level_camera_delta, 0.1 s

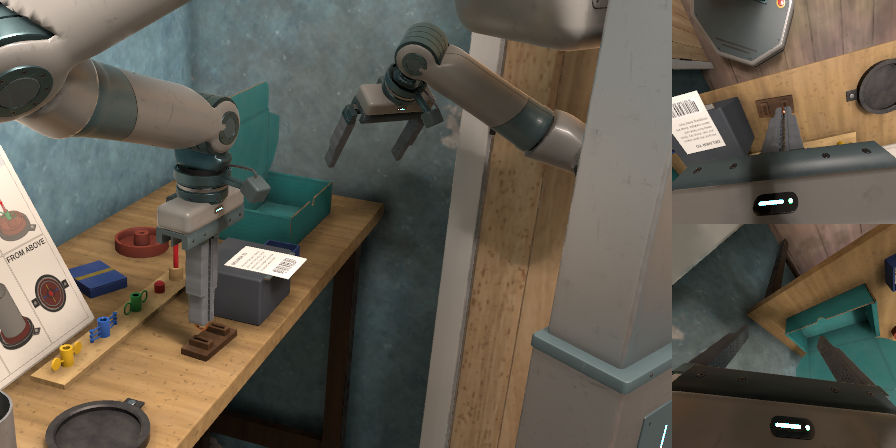R 80 425 1391, -26 83 50, -89 0 -46, 128. L -145 517 939, -1 100 0, -42 -1 -91, 4. Base. Camera 575, 2 37 93, 100 -6 0

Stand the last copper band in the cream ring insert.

R500500500500500500500 L509448529500519500501 B500500500
